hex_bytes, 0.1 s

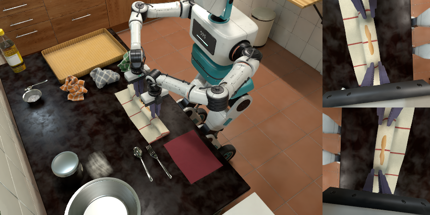R -120 1086 1016, 0 100 0, -85 0 -53, 15. L -29 1085 867, 0 100 0, 85 0 52, 16. Base. Camera 1897, 0 77 64, 100 0 0

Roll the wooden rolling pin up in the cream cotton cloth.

800800800800800800E19800800800800800800E0E800800800
